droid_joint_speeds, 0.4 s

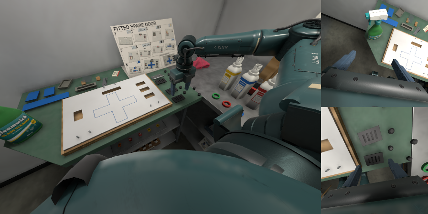R joints 116 70 -122 112 -85 81 -139, 406 -344 55, -1 0 -100, -4 -100 0, 77. L joints 140 68 -99 120 -80 99 -122, 396 302 309, 46 7 -88, 14 -99 -1, 105. Torso joints 305. Base. Head -31 49. Camera 96 -40 417, 56 -34 -76, -52 -86 0

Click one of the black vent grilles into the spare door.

[-0.17, -0.02, -0.04, -0.01, -0.12, -0.18, 0.03, 0.30, 0.00, 0.00, 0.00, 0.00, 0.00, 0.00, 0.00, 0.05, 0.000, 0.000, 0.000, 0.000, 0.00, 0.00]
